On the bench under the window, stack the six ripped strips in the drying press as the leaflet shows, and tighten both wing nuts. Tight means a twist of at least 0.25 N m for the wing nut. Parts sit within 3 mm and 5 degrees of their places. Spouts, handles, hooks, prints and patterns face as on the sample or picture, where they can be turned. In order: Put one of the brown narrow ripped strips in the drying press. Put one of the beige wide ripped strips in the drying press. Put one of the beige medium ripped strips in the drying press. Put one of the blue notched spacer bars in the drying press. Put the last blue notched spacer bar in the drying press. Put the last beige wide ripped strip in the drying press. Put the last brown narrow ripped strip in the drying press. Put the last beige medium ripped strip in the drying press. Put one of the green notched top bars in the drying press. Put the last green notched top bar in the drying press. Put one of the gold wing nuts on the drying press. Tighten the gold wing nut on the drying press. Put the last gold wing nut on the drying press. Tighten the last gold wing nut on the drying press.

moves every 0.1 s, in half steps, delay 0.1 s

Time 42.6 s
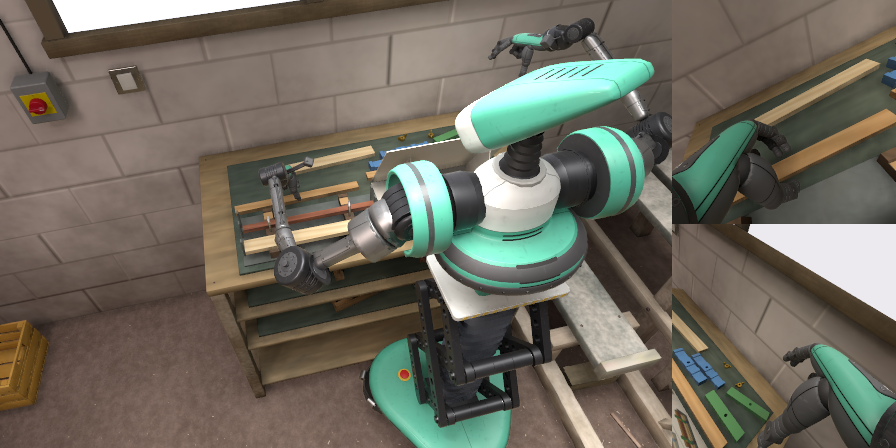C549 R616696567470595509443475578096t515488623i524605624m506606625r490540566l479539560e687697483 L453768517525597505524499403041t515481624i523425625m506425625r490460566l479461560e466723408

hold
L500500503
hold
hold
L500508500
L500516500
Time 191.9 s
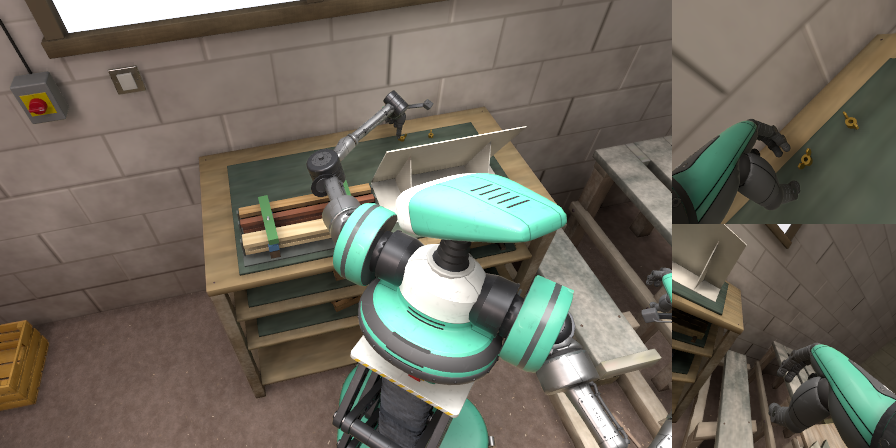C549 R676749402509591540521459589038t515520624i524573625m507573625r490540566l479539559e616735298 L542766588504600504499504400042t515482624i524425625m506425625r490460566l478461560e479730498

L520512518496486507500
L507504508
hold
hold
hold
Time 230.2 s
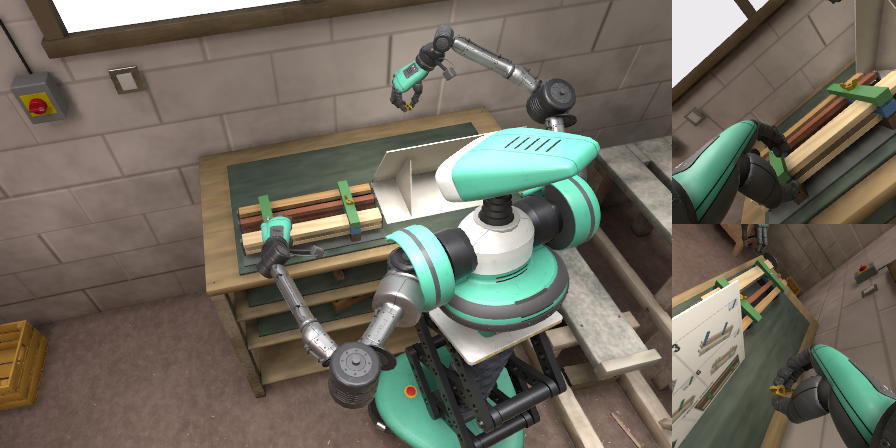C549 R541711545509598520403514480010t515533625i523556625m506558625r490543556l478542551e631691515 L452749454497591541506541409042t515482625i524424625m506425625r490459566l478461559e494712340

B498517495
B497524493
R494498495 B497531492
B497537491
B497542488
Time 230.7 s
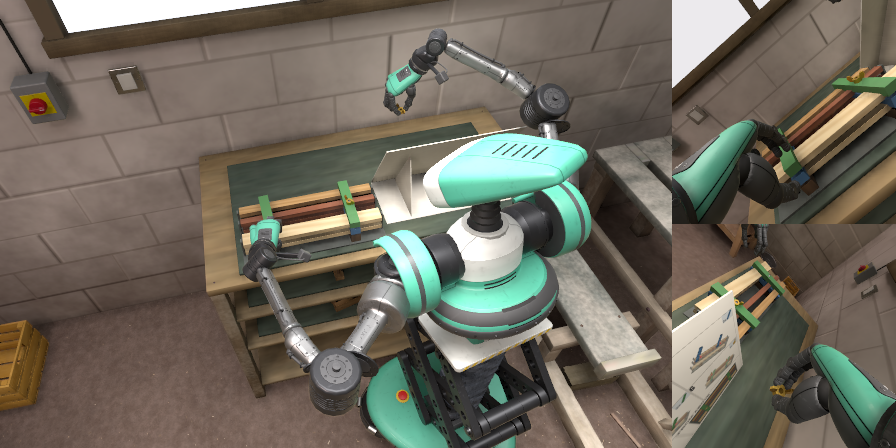C549 R534711541510598519403513482010t515533625i523556625m506558625r490543556l478542551e625691510 L443749451498591541504541409042t515482625i524424625m506425625r490459566l478461559e485712337

B496547486
B495551486
B495555485
B495558484
B495560483
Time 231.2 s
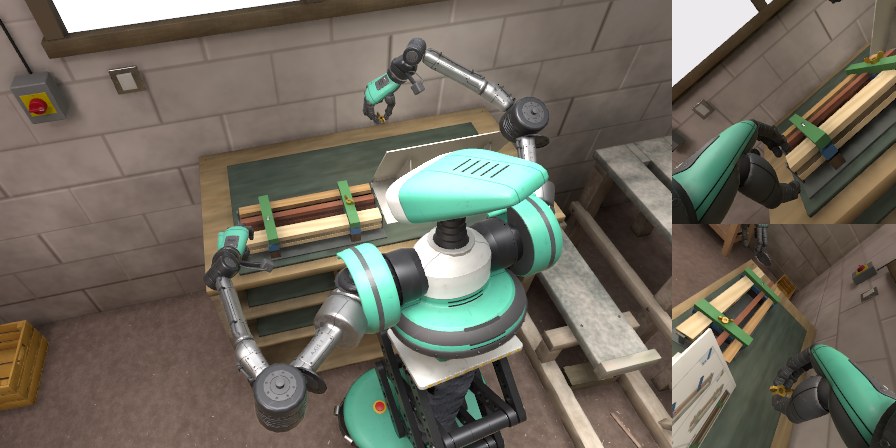C549 R519711531511598519402513486010t515533625i523556625m506558625r490543556l478542551e608691496 L423749446500591541499541409042t515482625i524424625m506425625r490459566l478461559e461712330

B495561483
B495561483
B495561483
B495559484
B495557485
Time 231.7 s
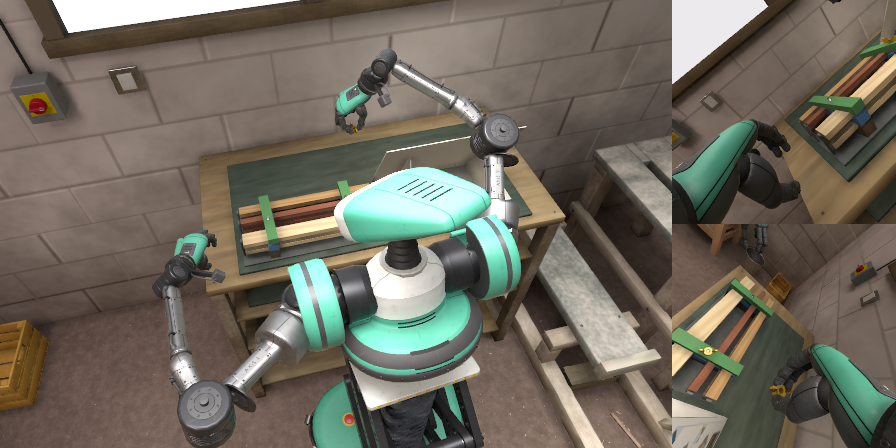C549 R498711521512598518401514492010t515533625i523556625m506558625r490543556l478542551e586691480 L398749441503591541494541409042t515482625i524424625m506425625r490459566l478461559e429712323

B495554485
B495550486
B496545487
B497539489
B497534491
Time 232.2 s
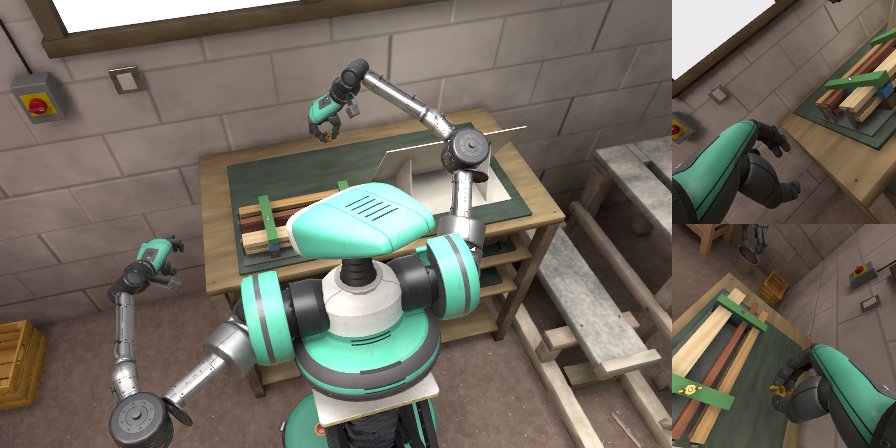C549 R481711512513598518401514497010t515533625i523556625m506558625r490543556l478542551e566691468 L377749438505591541489542410042t515482625i524424625m506425625r490459566l478461559e401712319

B497527493
B498521494
B499514496
hold
hold
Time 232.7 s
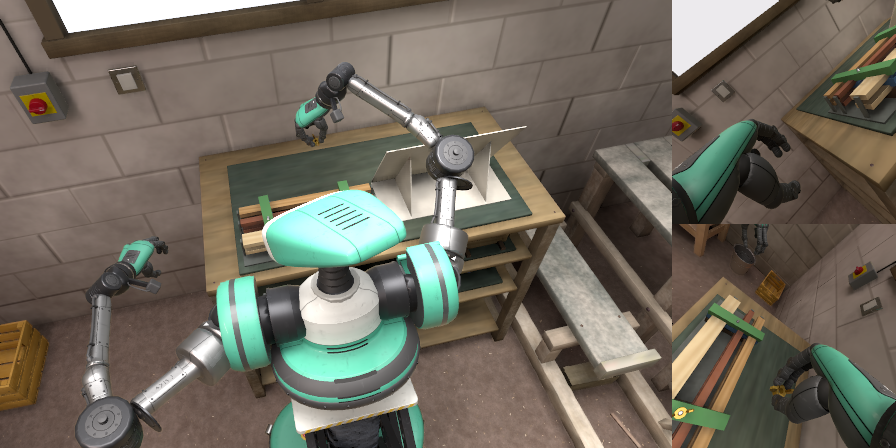C549 R473711509513598517401514499010t515533625i523556625m506558625r490543556l478542551e556691462 L367749437506591541487542410042t515482625i524424625m506425625r490459566l478461559e387712317

hold
hold
hold
hold
R494506494500496500500
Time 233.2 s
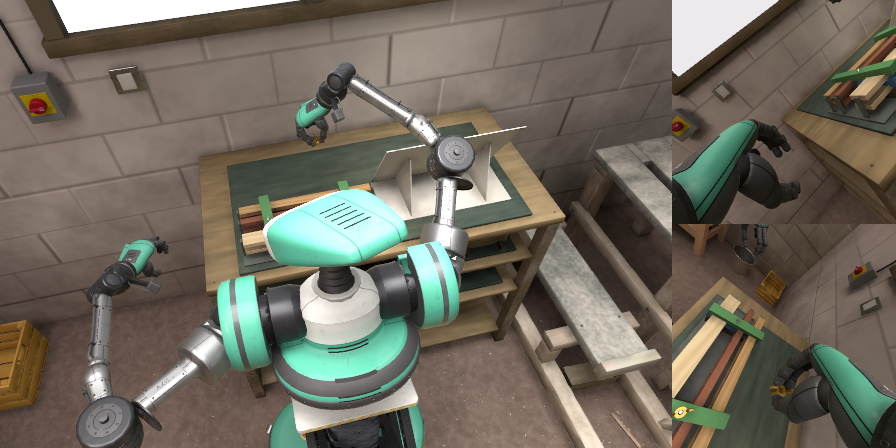C549 R474711509513598517401514499010t515533625i523556625m506558625r490543556l478542551e555691462 L368749437506591541487541410042t515482625i524424625m506425625r490459566l478461559e387712317

R489514488497492501500
R474528477494486501500
R459540467493478503500
R448552458492470502500i499493497
R443558452491468504500
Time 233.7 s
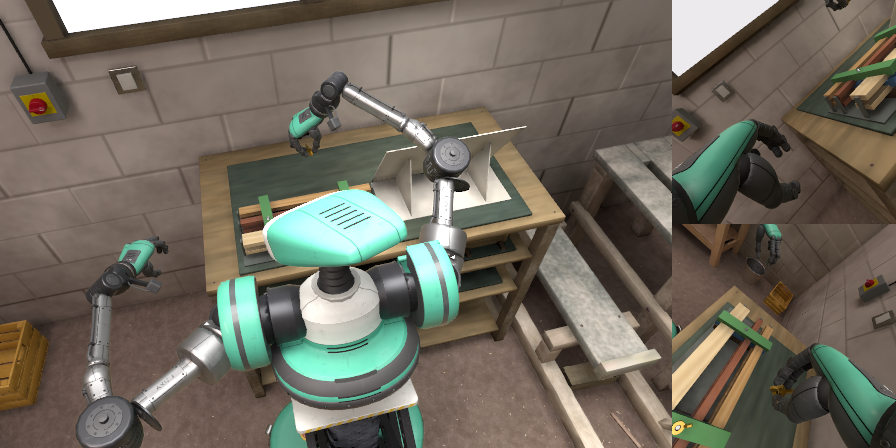C549 R467717504510598515402512487010t515532625i523556625m506558625r490543556l478542551e554694463 L368749437505591541487541410042t515482625i524424625m506425625r490459566l478461559e387712317

R440562448489466503500e467528515
R440564448489466503500
R439564450489466503500t501512497
R439564450491466504500t501513497m500495498
R439562450490466505500
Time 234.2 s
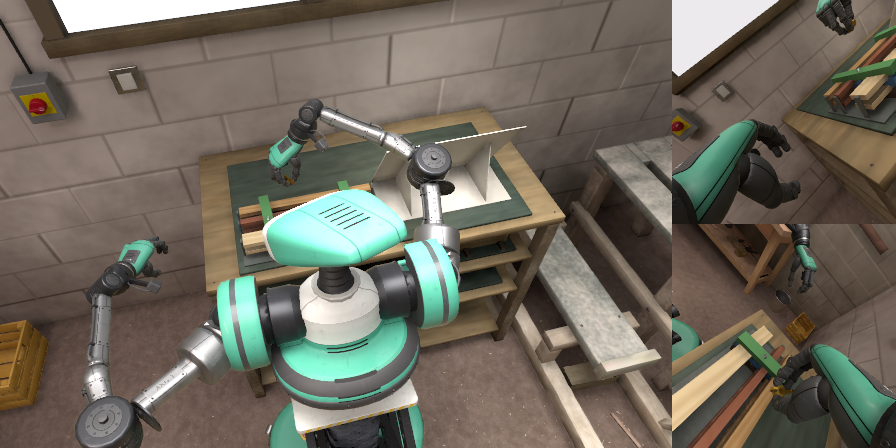C549 R452733491505600509410508457009t514532625i524555625m506558625r490543556l478542551e545702468 L368749437505591541487541410042t515482625i524424625m506425625r490459566l478461559e387712317

R441560451491466504500e446536506
R446556454491470504500t502511497e446530504
R452548460492474502500t502509497i498495498m500496498
R466534471493482503500t502508498i499496499m500497499
R480520483496488502500t501508498l500500501
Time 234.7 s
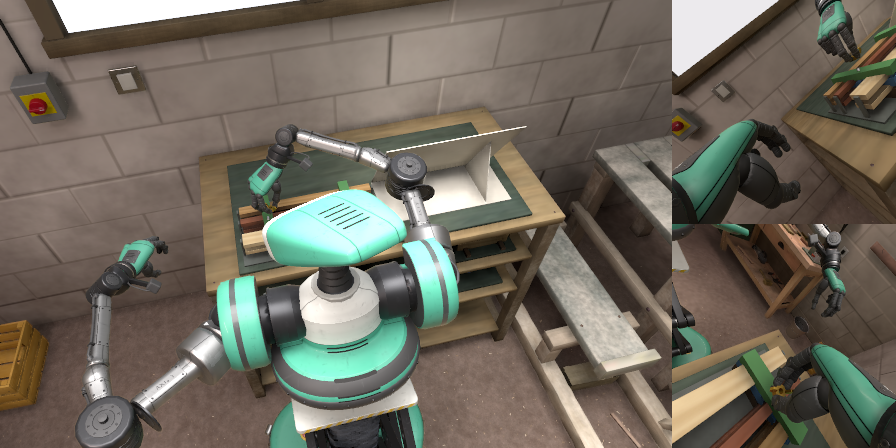C549 R438748480501600501424502435010t515532625i523556625m506558625r490543556l478542551e531711469 L368749437505591541487541410042t515482625i524424625m506425625r490459566l478461559e387712317

R493508493t501509498
R498504496500498500500i499495498m500496498
Rt501508498l501500500
Ri499496498m500497499
Rt501507498r500500501l501500501
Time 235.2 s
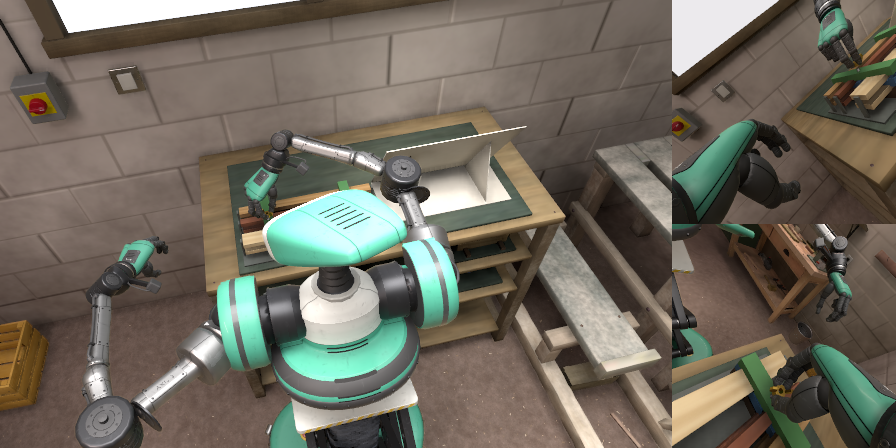C549 R436750478500600500427501432010t515532625i524556625m506558625r490543556l478542551e528713469 L368749437506591541487541410042t515482625i524424625m506425625r490459566l478461559e387712317

hold
R502498501t501508498
Rt501509497i499495498m500496498
R502498501t501510497m500495498r500500499l500500499
Ri498494498
Rt501513497m499494498
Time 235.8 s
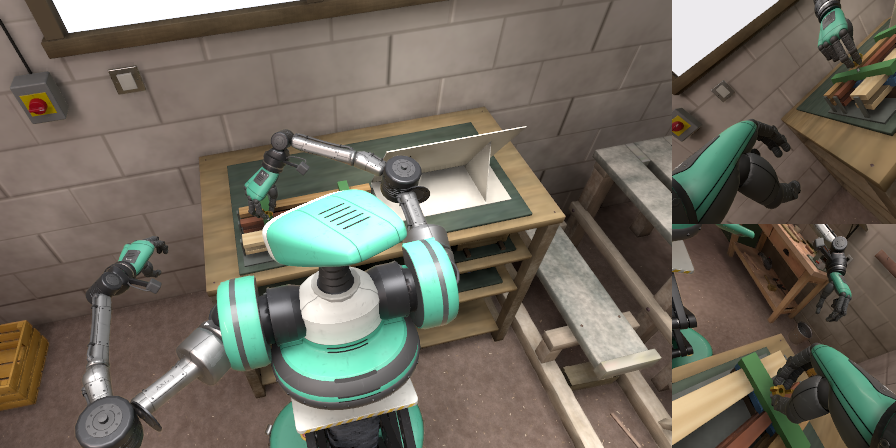C549 R436749478500600500427501432010t515532625i524556625m507558625r490543557l478542552e528713469 L368749437506591541487541410042t515482625i524424625m506425625r490459566l478461559e387712317

Rt502514496i498493498m499494497
hold
R500502500t501512496
R501508503500498500500t501511497i499493498m500495498
R501514503t501510497i499494498
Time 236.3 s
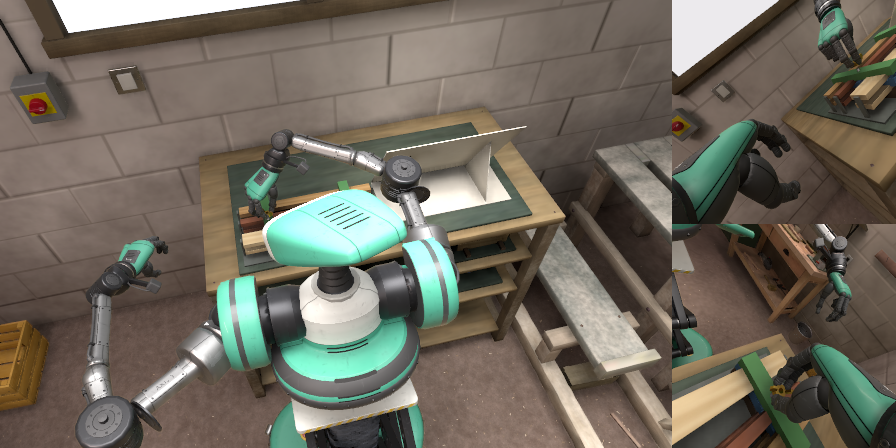C549 R436749478500600501427501432009t515533625i523556625m506558625r490543557l478542551e528713469 L368749437506591541487541410042t515482625i524424625m506425625r490459566l478461559e387712317

R502512501m500496498r500501499
R503508499
R504506500t501509498
R503504499i499495498
R500504496m500496499
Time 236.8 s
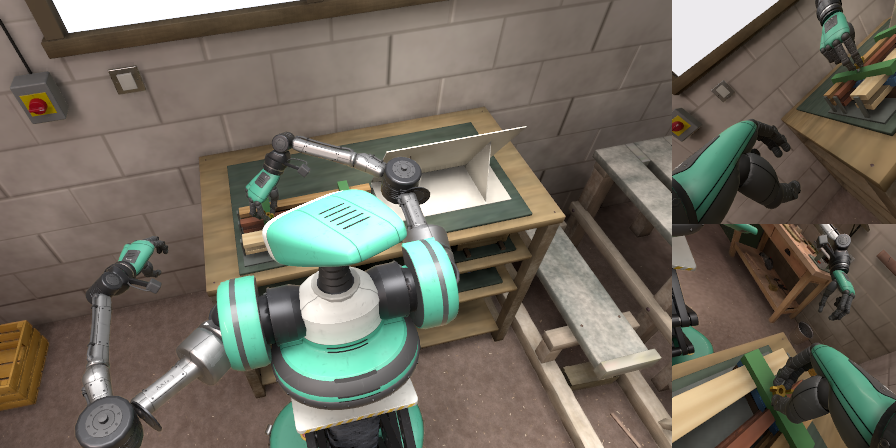C549 R437752479500600500427501432009t515532625i524556625m506558624r490544556l478542551e529714469 L368749437506591541487541410042t515482625i524424625m506425625r490459566l478461559e387712317

R498504496t501511497
R495502497
R494502501
R495502504
R498504506t501509498m500497499
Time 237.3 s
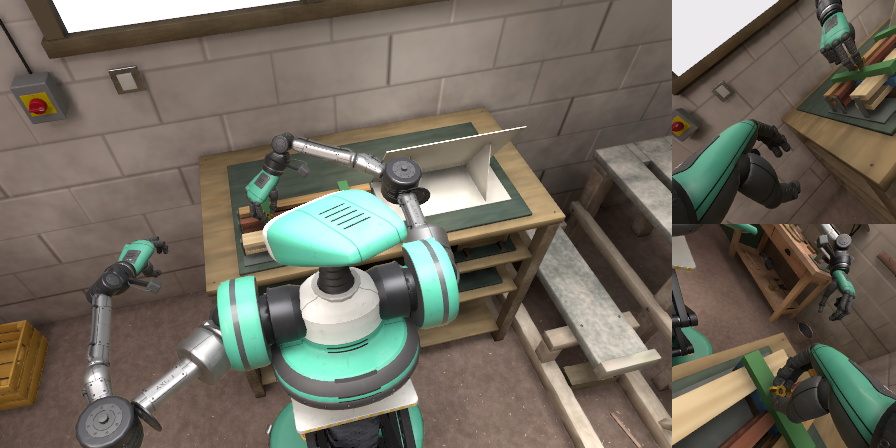C549 R436752478500600500427501431010t515532625i524556625m506557625r490544556l478542551e528715469 L368749437505591541487541410042t515482625i524424625m506425625r490459566l478461559e387712317

R501502506
R505500503r500499500
R507498500t500508498i499496499
R506498499500504500500t500507498m500497498r500499501
R501500498500510500500t500506498l501500501
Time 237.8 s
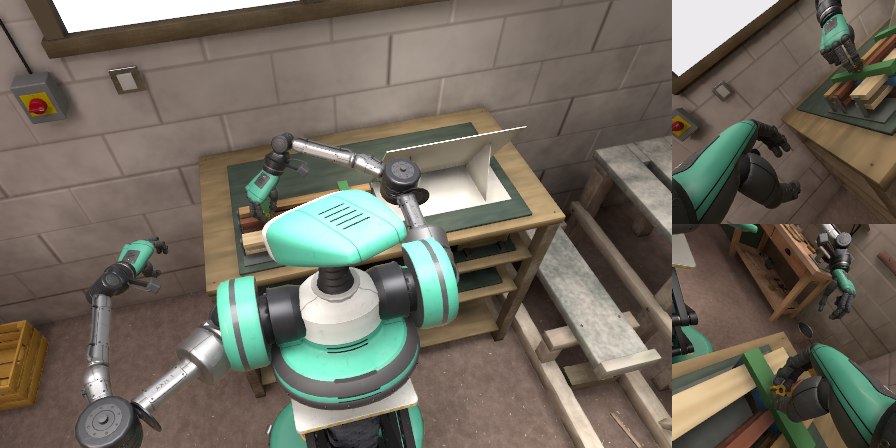C549 R436753479500600500427500431010t515533625i524557625m506559625r490543556l478542551e528715469 L368749437506591541487541410042t515482625i524424625m506425625r490459566l478461559e387712317

R501500498500526500500i499496499m500497499r500500502l501499502e528486501
R501500498500550500500t501506499
R500498500500570500500t502508498i499496498m500495498
R500498500500580500500t503509498r500500499l500500499
R500494500501574503500t503508498m500496498e548452492
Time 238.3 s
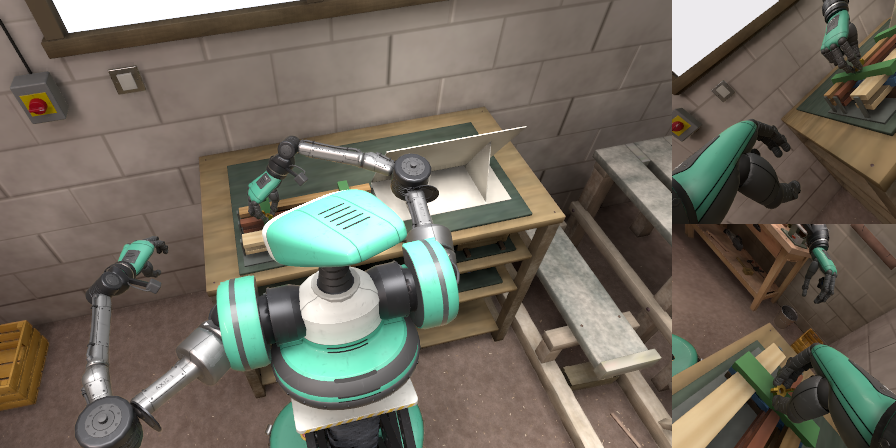C549 R436753479501600500410501457010t513532625i524556625m506559625r490542558l479541553e536711470 L368749437506591541487541410042t515482625i524424625m506425625r490459566l478461559e387712317

R500490500501560503500t503507498
R501488498499538502500t503508498m500494498
R501490498500518500500t503509497i498494498l500501499
Rm499493497r499501499
Rt501506498i499497499
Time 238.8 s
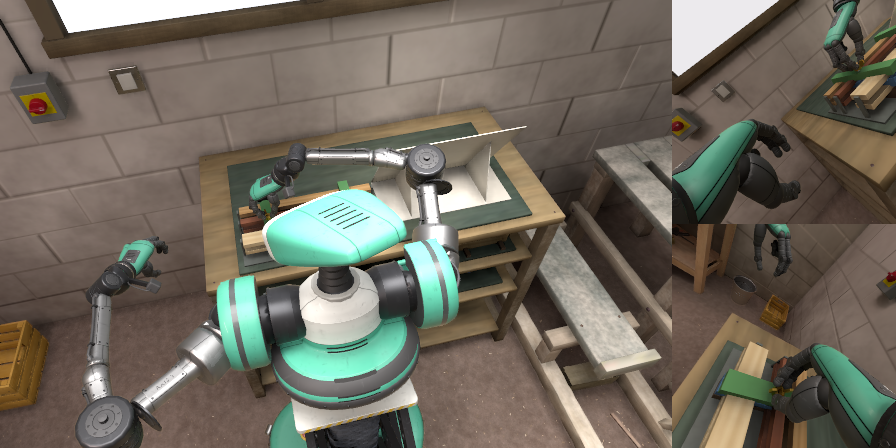C549 R436751479500600500400500500008t516534624i523555624m507559625r490542557l478541552e543703468 L368749437506591541487541410042t515482625i524424625m506425625r490459566l478461559e387712317

R500502500t500505499m499496498l501500501
Rt500504499i500499500m500497499r500500501l500500501
Rt500501500i500500501m500499500
Rt500499500i500501500m500501500r501500500l500500499
Rt500498500i500502500m500502500r500500499l500500499
Rt500497500i500503500m500503500
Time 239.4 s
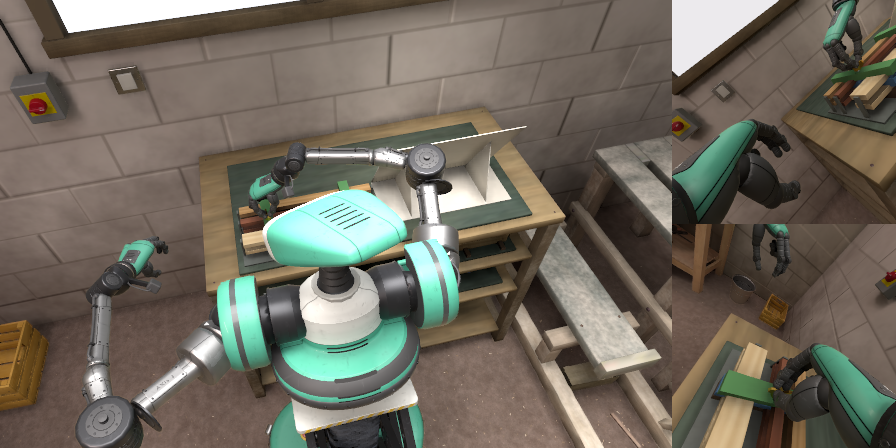C549 R436751479500600500400500500002t516538623i523553624m506558625r490543557l478542552e543702468 L368749437506591541487541410042t515482625i524424625m506425625r490459566l478461559e387712317

Rt500496500i500504500m500503500
Rt500491501i500509501m500506500r500499501l500500501
Rt500483501i501517501m500511500r500500503
Rt499478501i501518501m500513500r500498506l501498505
Rt499487500r500499504l502497505
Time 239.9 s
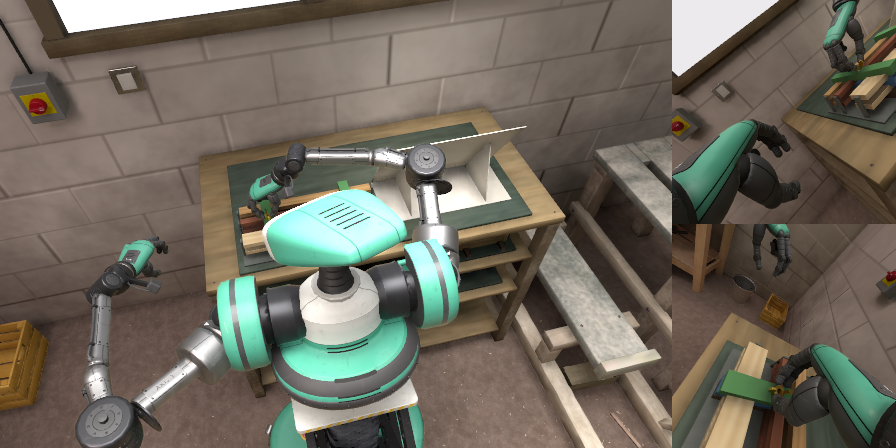C549 R436751479500600500400500500019t516529624i523562625m506566625r490542557l477542552e543703468 L368749437506591541487541410042t515482625i524424625m506425625r490459566l478461559e387712317

Rt499496500l501498505
Rr500500502l500500503
Rl500500503
Rr500500502
Rr500500502
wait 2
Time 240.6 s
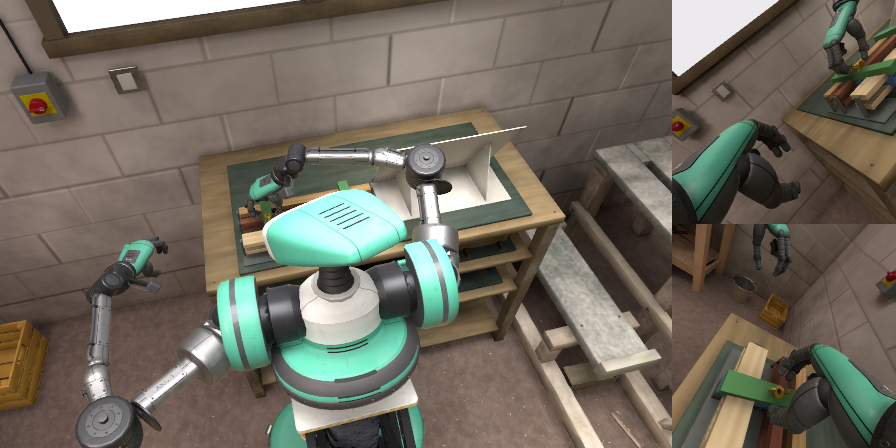C549 R436751479500600500400500500042t515518624i524575625m506575625r490541565l478539559e543703468 L368749437506591541487541410042t515482625i524424625m506425625r490459566l478461559e387712317

R492498497r500499501
R483496494
R477498483r500499501
R477500476e482486495
R473500478500502500500
R467498489
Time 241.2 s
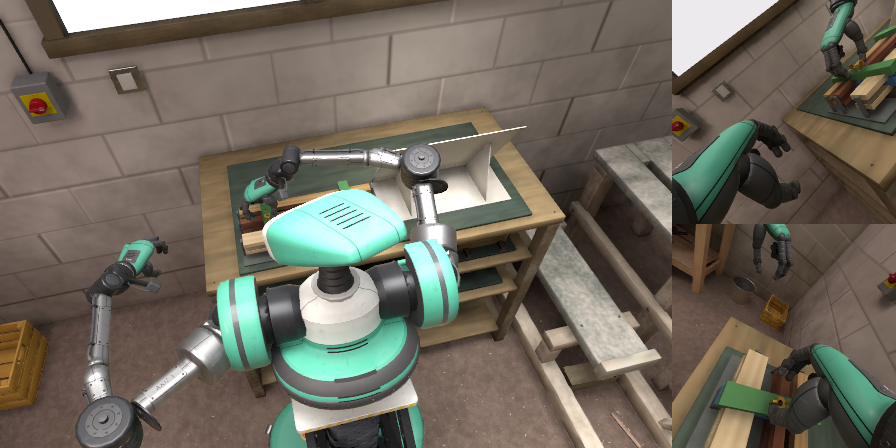C549 R432751476500600500400500500042t515518624i524575625m506575625r490540566l478539559e539702468 L368749437506591541487541410042t515482625i524424625m506425625r490459566l478461559e387712317

R463500503500502500500
R466500516
R477500528500502500500t501503500
R489500536
R505500536t499503500
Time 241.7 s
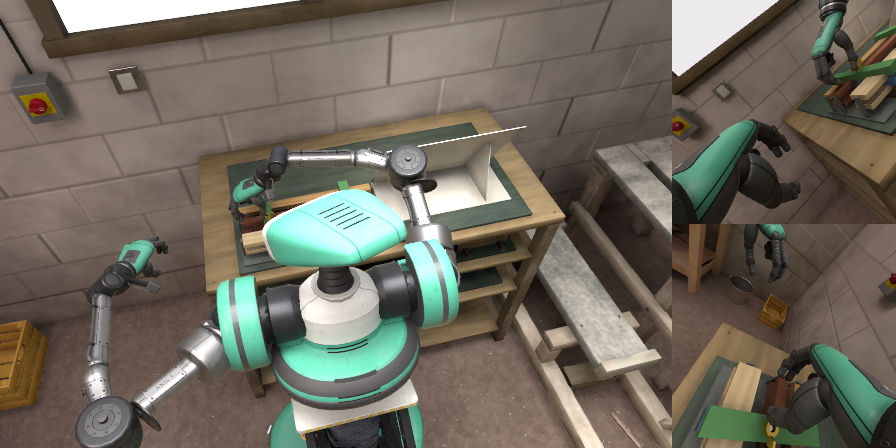C549 R424751478501600500400501501043t516517624i524575625m506575625r490540566l479539559e531702467 L368749437506591541487541410042t515482625i524424625m506425625r490459566l478461559e387712317

R519500533502502501500
R530500524
R536500511t497499500
R535500496t498498501e535492501
R532500483500502500500t498497501e532486499
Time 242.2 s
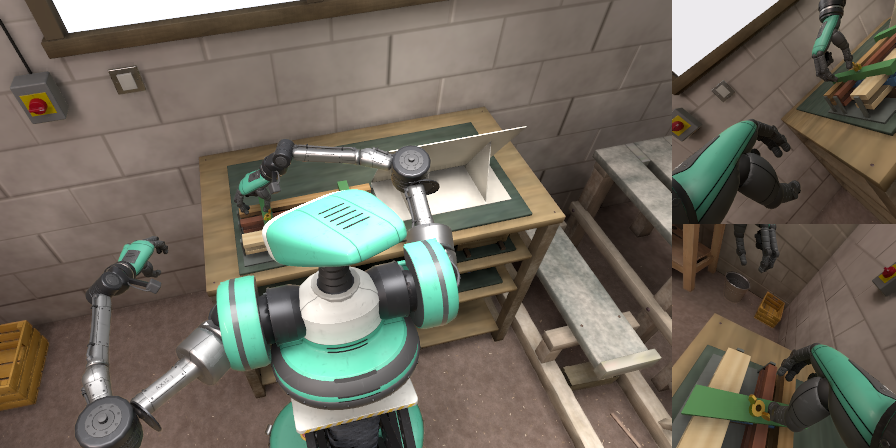C549 R429751484500600501400500503039t515521624i524575625m506575625r490540566l479539559e535704468 L368749437506591541487541410042t515482625i524424625m506425625r490459566l478461559e387712317

R523500472e525486497
R511500464t500497500e517486496
R495498464t501497500
R483500468498502499500t502498500
R472498477t503499500
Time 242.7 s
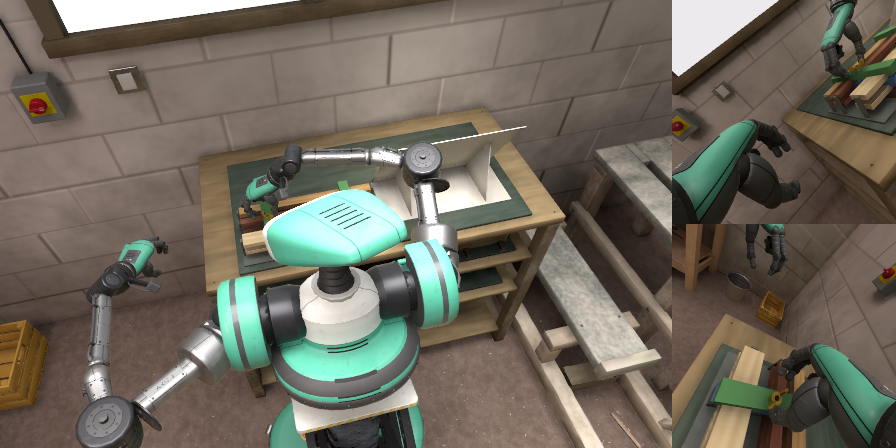C549 R433752478500600501400500504042t512518625i524575625m506575625r490540566l479539559e540701467 L368749437506591541487541410042t515482625i524424625m506425625r490459566l478461559e387712317

R464500489
R464500505t503502500
R468500517500502500500
R479500529t501504499
R491500537t500505499
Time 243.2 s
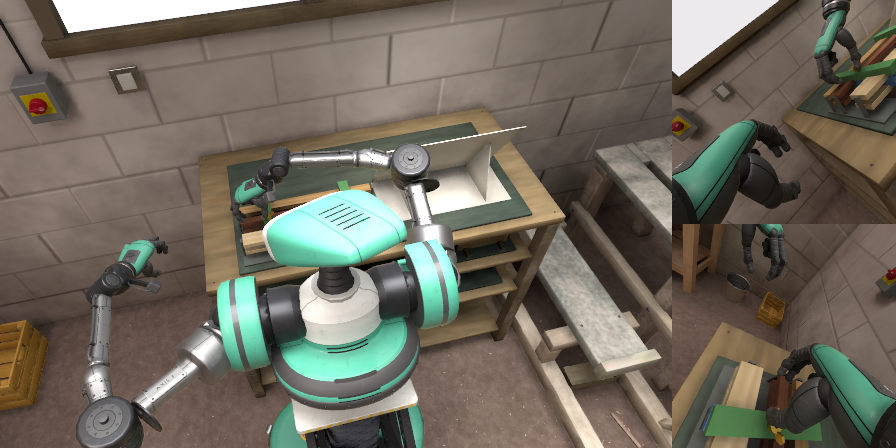C549 R425751476501600500400501505045t516515625i524575625m506575625r490540566l479539559e532701467 L368749437505591541487541410042t515482625i524424625m506425625r490459566l478461559e387712317

R507500538502502501500
R521500534
R531500522t497501500e527498503
R537500509t497499500e535492501
R536500492500502500500t497498500
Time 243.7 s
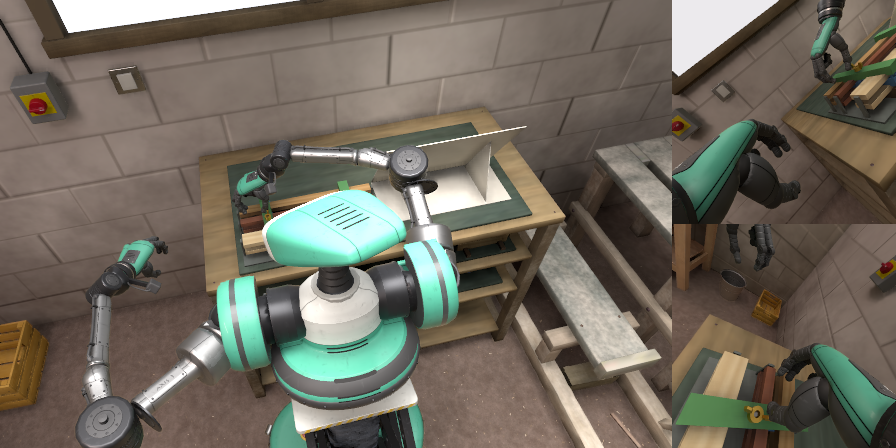C549 R427752484500600501400500506039t517521624i524575625m506575625r490540566l479539559e533703468 L368749437506591541487541410042t515482625i524424625m506425625r490459566l478461559e387712317

R532500483t498497500
R520498484t499496501
Rt500496501
hold
Rt501498500
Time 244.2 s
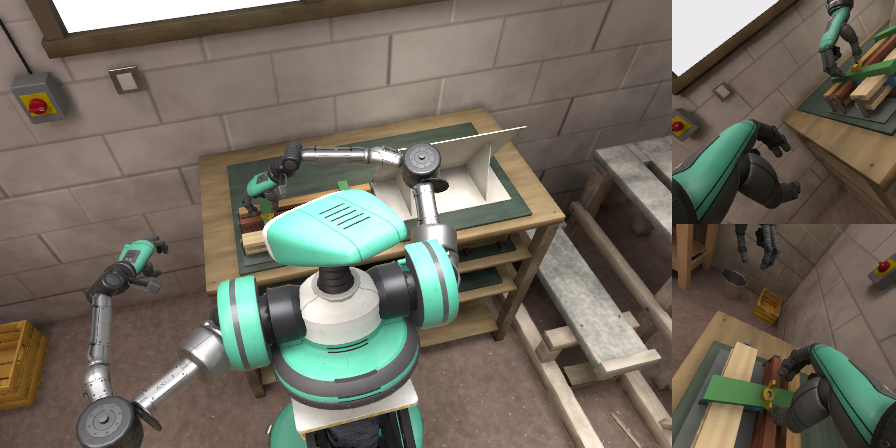C549 R433751482500600501400500507041t513519624i524575625m506575625r490540566l479539559e540701467 L368749437506591541487541410042t515482625i524424625m506425625r490459566l478461559e387712317

hold
Rt502499500
R500500496
R501500484t503499500
R499500471
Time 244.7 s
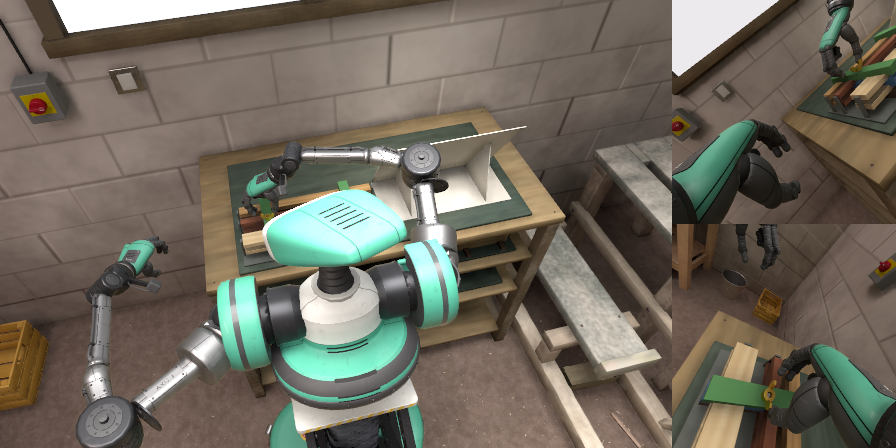C549 R433752482500600501400500507043t514517624i524575625m506575625r490540566l479539559e540701467 L368749437506591541487541410042t515482625i524424625m506425625r490459566l478461559e387712317

R491500466500502500500t503500500
R481500469
R471498479500502500500t502501500
R465498492t502502500
R464500508500502500500
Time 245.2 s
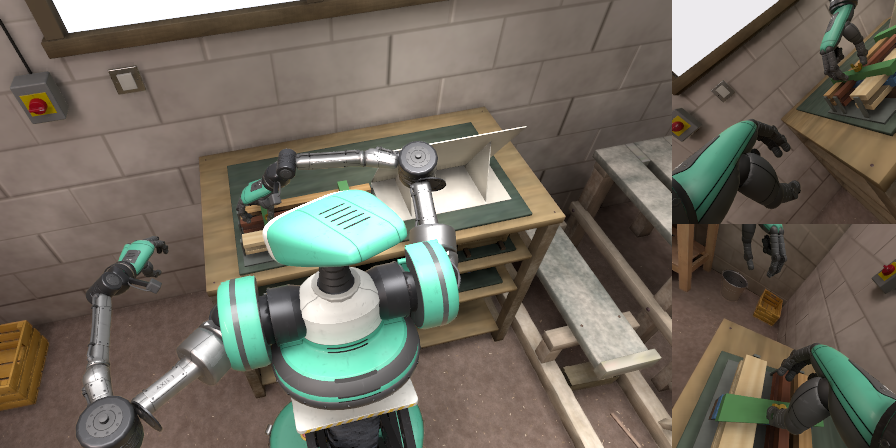C549 R429752475501600501400501508044t516516624i524575625m506575625r490540566l479539559e538699467 L368749437505591541487541410042t515482625i524424625m506425625r490459566l478461559e387712317

R470500521t501503500
R481500530500502500500t499504500e477508500
R494500536e491504499
R510500537t497503500
R522500533t497502500
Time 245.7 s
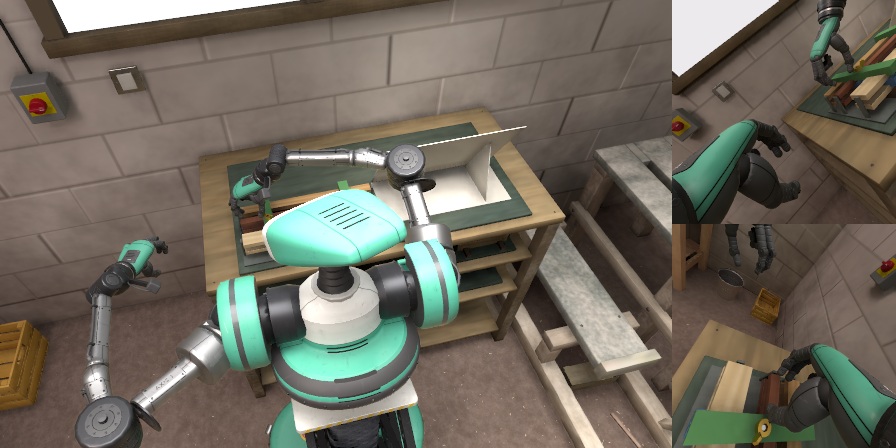C549 R424752481501600500400501509041t518519625i524575625m506575625r490540566l479539559e531701467 L368749437506591541487542410042t515482625i524424625m506425625r490459566l478461559e387712317

R532500520500502500500t497501500
R536500506t497499500
R537500490
R530500479500502500500t498497500
R519500467t499496500
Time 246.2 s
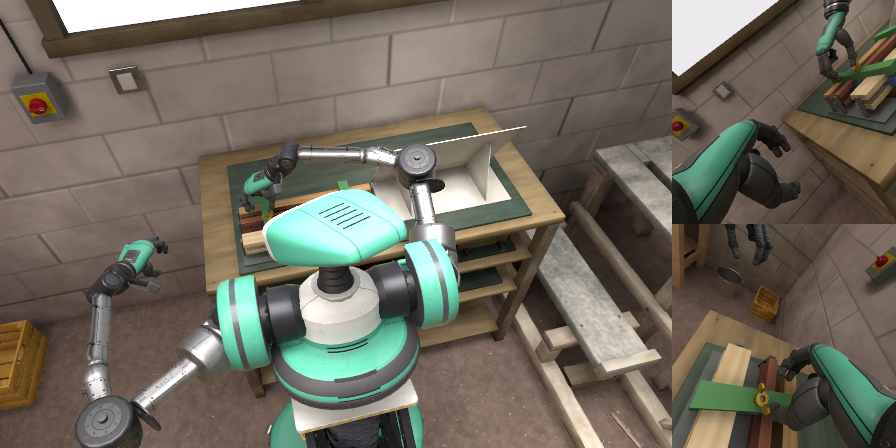C549 R432752484501600500401501511038t514522624i524575625m506575625r490540566l479539559e537702467 L368749437506591541487541410042t515482625i524424625m506425625r490459566l478461559e387712317

R505500463t500496500
R491500466t502496500e493484496
R479500470500502500500
R468498483t503498500
R462500493t503500500
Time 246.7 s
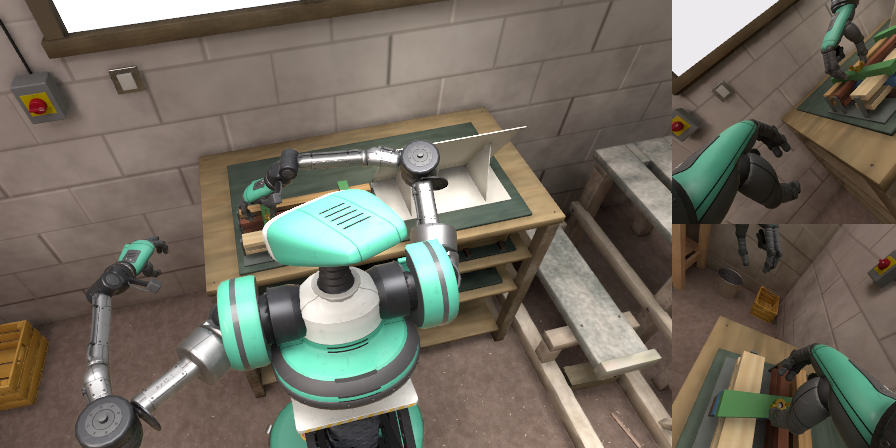C549 R431752476501600501401501512044t513516624i524575625m506575625r490540566l479539559e539698466 L368749437506591541487541410042t515482625i524424625m506425625r490459566l478461559e387712317

R465500511t503502500
R472500522500502500500
R484500533t501505500
R495500537
R513500536t499505500
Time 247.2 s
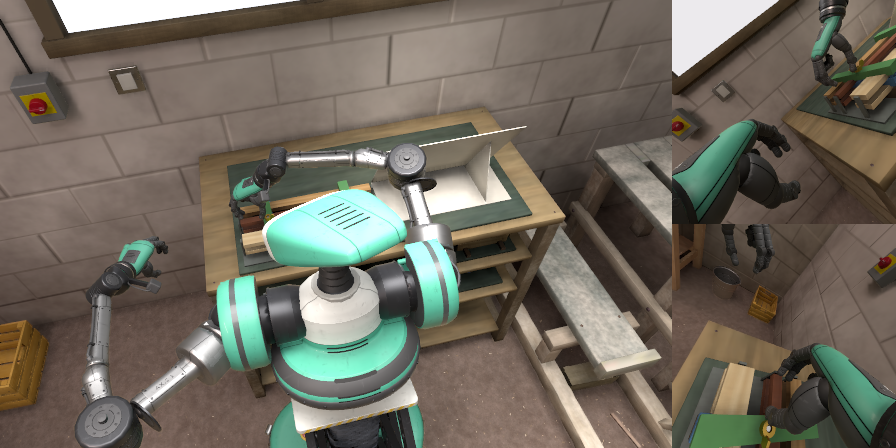C549 R424752480501600500401501513044t518516624i524575625m506575625r490540566l479539559e531700466 L368749437505591541487541410042t515482625i524424625m506425625r490459566l478461559e387712317

R525500532502502501500t497503500e517500503
R535500520t494501500e532492501
R539502510500502500500t492497500
R532502506t490493501
Rt489487501
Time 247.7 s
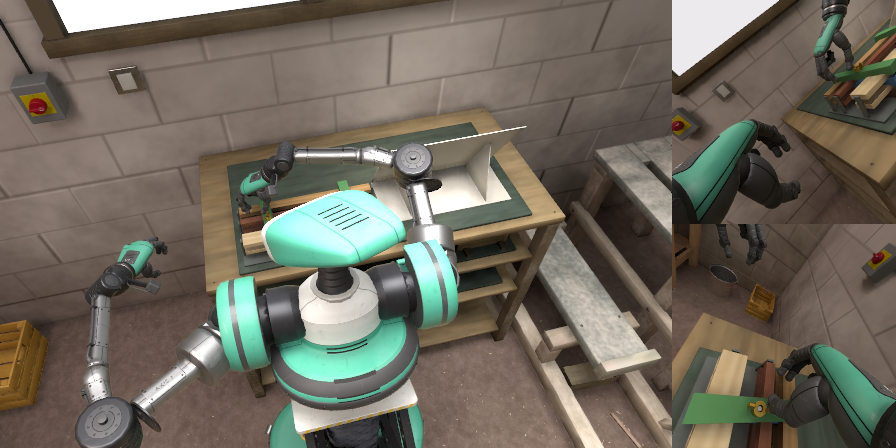C549 R429752484500600500401500515029t521531623i524575625m506575625r490540566l479539559e535700467 L367749437506591541488542410042t515482625i524424625m506425625r490459566l478461559e387712317

Rt489482502
Rt489479502
Rt489477502
Rt489475501
Rt490473501
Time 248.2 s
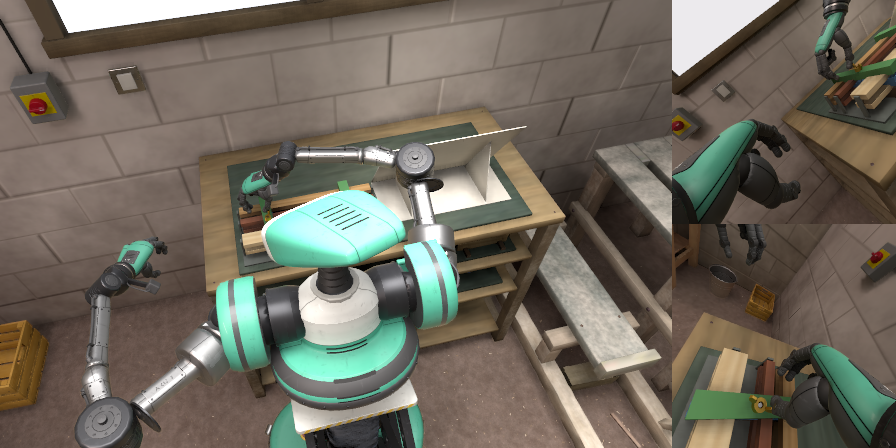C549 R430751484500600500401500515031t516529623i524575625m506575625r490540566l479539559e537700467 L367749437506591541488542410042t515482625i524424625m506425625r490459566l478461559e387712317

Rt491473500
Rt493473500
Rt494473499
Rt501489499
Rt507511501
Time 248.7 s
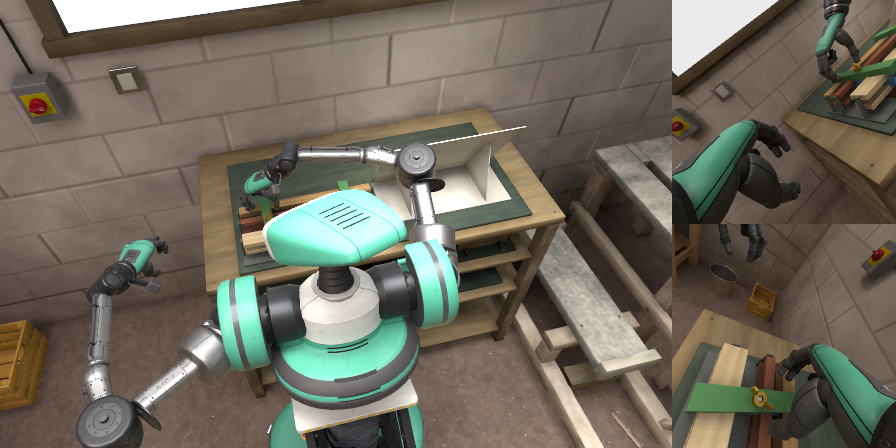C549 R431752485501600500401501515059t507501623i524575625m506575625r490540566l479539559e537701467 L368749437506591541487541410042t515482625i524424625m506425625r490459566l478461559e387712317

Rt508517501
Rt506515501
hold
Rt502507500
Rt502508499
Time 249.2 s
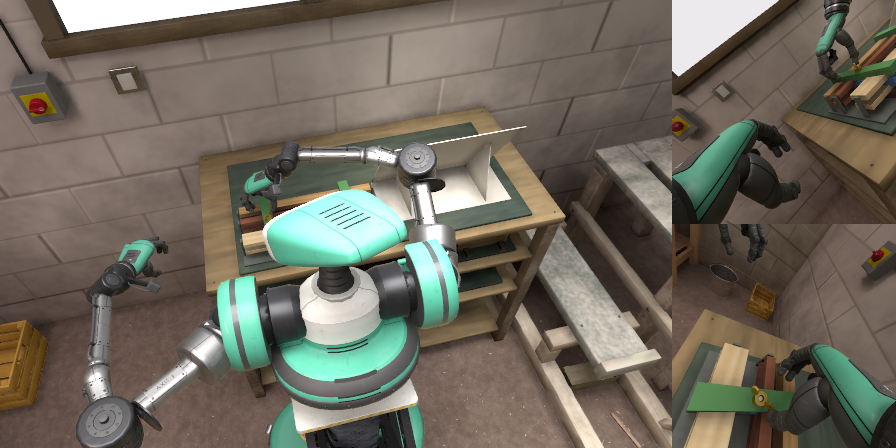C549 R431752485501600500401501515047t513513625i524575625m506575625r490540566l479539559e537701467 L368749437505591541487541410042t515482625i524424625m506425625r490459566l478461559e387712317

R497496498t503508499
R497490498t503509499
R496482495
R492476486t503510499
R490476470
R487486454t504506500
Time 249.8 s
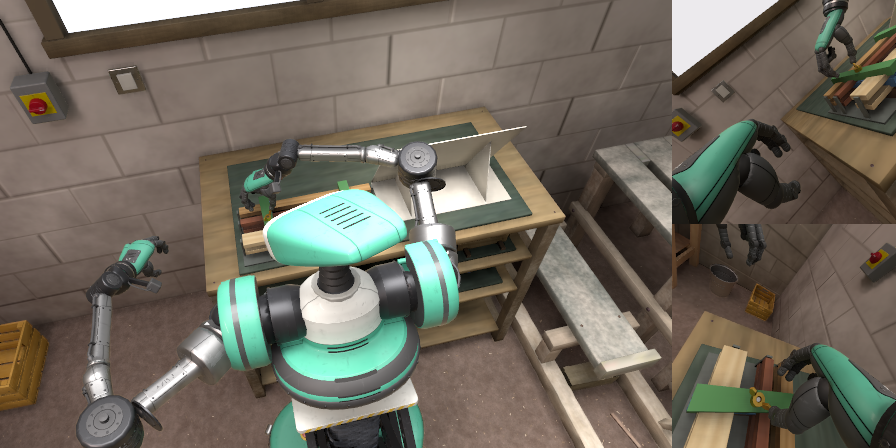C549 R431750485501600500401501514041t513519624i524575625m506575625r490540566l479539559e537700467 L368749437505591541487541410042t515482625i524424625m506425625r490459566l478461559e387712317

R487496449t501500500
R490510460t499496501
R495516478t498494501
R498520492e498498499
R501516498
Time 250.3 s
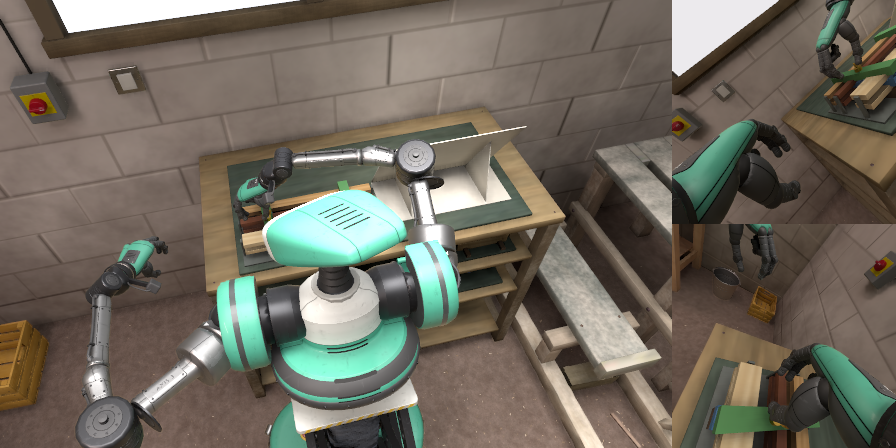C549 R428749475501600501401501515039t516521624i524575625m506575625r490540566l479539559e536697466 L368749437506591541487541410042t515482625i524424625m506425625r490459566l478461559e387712317

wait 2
R499500502
hold
R500500500t499500499
hold
R501502503499502502500t499501499
